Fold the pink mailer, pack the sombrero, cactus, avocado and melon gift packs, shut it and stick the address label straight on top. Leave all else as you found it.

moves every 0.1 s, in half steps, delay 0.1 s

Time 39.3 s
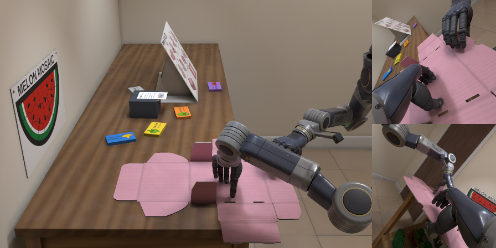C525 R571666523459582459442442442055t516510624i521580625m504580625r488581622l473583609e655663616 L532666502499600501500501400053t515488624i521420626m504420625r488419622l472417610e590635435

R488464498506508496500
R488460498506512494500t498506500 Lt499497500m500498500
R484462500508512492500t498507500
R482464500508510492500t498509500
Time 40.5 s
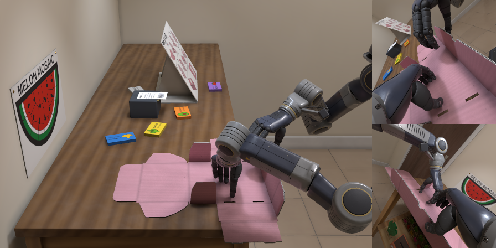C525 R555651524469593480421463451053t515512624i521580625m504580625r488581622l473583609e617660604 L532666502499600500500500400053t515487624i521419625m504419625r488419622l472417610e590635435

R460502498506510492500
R460506500506510490500t500509499 Li501500500
R462510500506510490500
R464516500506510492500 Lm500502500
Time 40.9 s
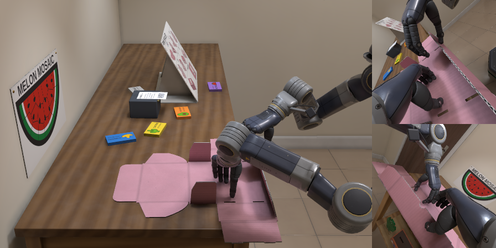C525 R547652524476596486415472455052t515514624i521580625m504580625r488581622l473583609e609654602 L532666502499600500500500400053t515487624i521419625m504419625r488419622l472417610e590635435

R470514502504510494500 Lt498497500
R484508502
Rt500507500
R496502500
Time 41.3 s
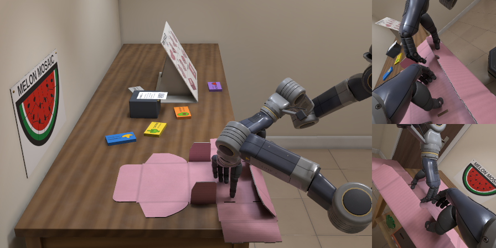C525 R544654524478597489412476459051t515514624i521580625m504580625r488581622l473583609e606653600 L532666502499600500500500400053t515487624i521419625m504419625r488419622l472417610e589635435

hold
R498490502500500504500e496490508 Li500501500
R502464508498502508500
R514450514496502510500t499505499 Lm501502501
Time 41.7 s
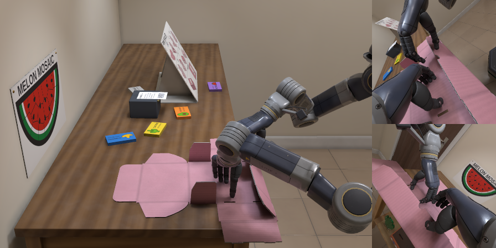C525 R544651525476596488413473459048t516517625i521580625m504580625r488581622l473583609e605652602 L532666502500600500500500400053t515487624i521419625m504419625r488419622l472417610e589635435

R536450520494498512500t499503499
R556460526496496512500t499501499 Lt498496500
R570472528496494508500t499497500
R572482536498492506500t500494500e552518532 Lt497496500
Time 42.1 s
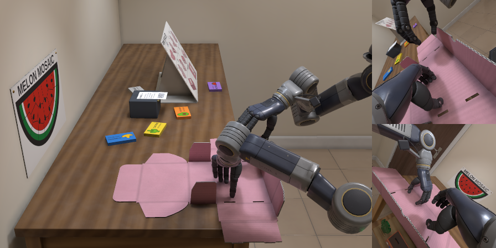C525 R554642530468594484416465458046t515519624i521580625m504580625r488581622l473583609e611654606 L532666502499600500500500400053t515487624i521420625m504419625r488419622l472417610e590635434

R568492550498490504500e570522538
R562504564500490500500
R554514574502490498500 Lm500502500
R548518578502490496500
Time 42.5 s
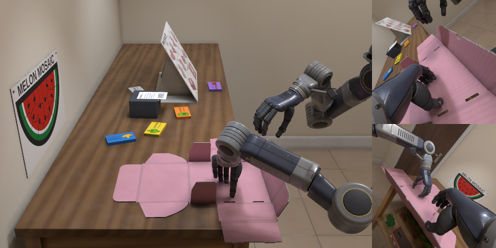C525 R568642543468593482420463453051t515514624i521580625m504580625r488581622l473583609e630660613 L532666502499600500500500400053t515487625i521420625m504420625r488419622l472417610e590635434

R546518580502490496500
R542526576502490496500t500499500i500501500m500501500
R532544564502492496500 Lm501502500
R520562546t500498500m500502500r500501500l500501500 Li500499500
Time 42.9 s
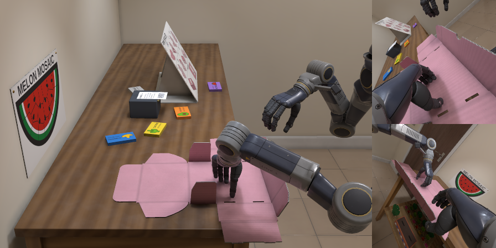C525 R577648559471594480423465447052t515513624i521581625m504581625r488581622l473583609e653669607 L532666502499600500500500400052t515487625i521420625m504420625r488419622l472417610e589635435

R504574524500498498500i500501500e558554388 Lt498495500
R488564506e524540400
R474532498502498500500e494512470 Lm500501500
R466508498502500498500
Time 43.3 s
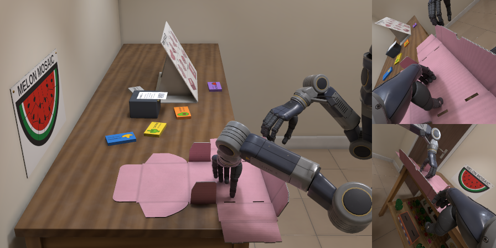C525 R575661562472594479423465446054t515512624i521582625m504582625r488582622l473584609e660678590 L532666502499600500500500400052t515486625i521419625m505420625r488419622l472417610e589635435

R460500502502504498500
R460500500502510498500t500500501m501500501
R462498494502514498500 Lt498496499i499500500
R464498488502516498500
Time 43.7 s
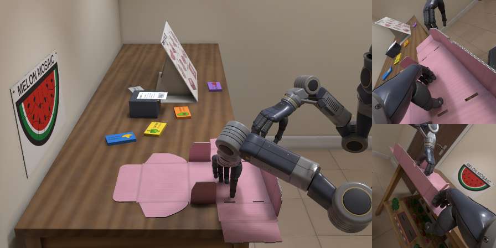C525 R566661562473595483419468450054t514512624i521582625m505581626r488582622l473584609e653674598 L532666502500600500500500400052t515486625i521419625m504421625r488419622l472417610e589635435

R466498482502518498500 Lm499500500
R468498476502518498500 Li500500501
R472498472502516498500m499502500 Lt499496500m500499501
R476498468502516496500
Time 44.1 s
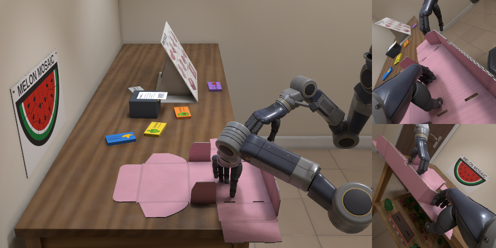C525 R559660557473595488413470461054t514512625i521581625m505582626r488582622l473584609e645672601 L532666502500600501500501400051t514486624i521420626m504421625r488419622l472417610e590635435

R480498464502516496500
R486498466500514498500t501502499i500499500m500499499r500498500l500498500 Lm500499500
R490498474500510500500t501508499i500496500m500497499
R494498476502508498500t501512499i500493500m500496499r500499500l500499500 Lt500497500
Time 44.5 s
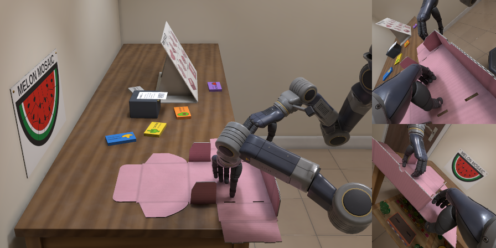C525 R556660550473596491409472470050t515515624i521579625m504581625r488581622l473582609e636671601 L532666502500600501500501400051t514486624i521420626m504420625r488419622l472417610e590635434

R498498470502510496500t500499500i500501500m500499500 Lm500499500
R500498464502512494500t500497500i500501500m500498500r500498500l500498500 Lm500499500
R502498462502514492500i500503501 Lt500498500i500500499
R502496466502514494500t500502500i500498500m500496500r500495500l500495500e448480492
